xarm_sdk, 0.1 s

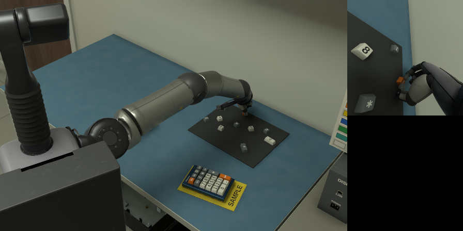R 274 -771 813, -18 -29 -94, 85 -52 0, 5, tips 15 26 91, 16 50 92, 6 37 58, -9 34 52. Base. Camera -682 65 1787, 68 -38 -62, -48 -88 1
arm.set_servo_cartesian([274.1, -771.0, 813.2, -179.9, 20.3, 58.6])
arm.set_gripper_position(50)
arm.move_thumb(14.9, 26.3, 90.5)
arm.move_index(15.6, 50.1, 91.9)
arm.move_middle(5.6, 37.1, 58.2)
arm.move_ring(-8.5, 33.8, 52.3)
base.move(0.0, 0.0, 0.0)

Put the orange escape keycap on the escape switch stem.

arm.set_servo_cartesian([278.9, -761.7, 833.6, -179.9, 20.2, 55.6])
arm.set_gripper_position(15)
arm.move_thumb(15.3, 28.7, 89.7)
arm.move_index(15.9, 47.8, 91.0)
arm.move_middle(5.6, 37.1, 58.0)
arm.move_ring(-8.5, 34.8, 51.0)
